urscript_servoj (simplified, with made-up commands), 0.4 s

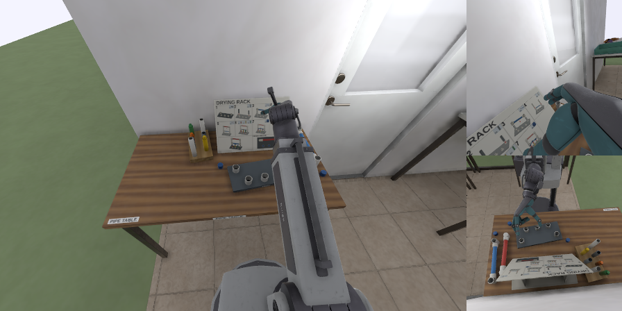R joints -10 109 15 -22 -51 89, 716 82 324, 67 44 -60, 56 -83 2, 93, tips 15 -8 122, 24 102 120, 6 103 123, -9 31 78, -19 32 71. Torso joints 532. Base. Camera 37 180 747, 67 8 -74, 12 -99 0
servoj([-0.1727, 1.9085, 0.015, -0.3906, -0.8874, 1.5450])
rq_move(0)
set_thumb([0.015, -0.008, 0.122])
set_index([0.024, 0.102, 0.120])
set_middle([0.006, 0.103, 0.123])
set_ring([-0.009, 0.031, 0.078])
set_little([-0.019, 0.032, 0.071])
set_torso([0.532])
set_base([0.000, 0.000, 0.0000])

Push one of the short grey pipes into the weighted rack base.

servoj([-0.2938, 1.8490, 0.042, -0.4697, -0.9340, 1.5935])
rq_move(80)
set_thumb([0.015, 0.010, 0.122])
set_index([0.024, 0.087, 0.123])
set_middle([0.006, 0.086, 0.123])
set_little([-0.018, 0.032, 0.071])
set_base([0.000, 0.000, -0.0001])
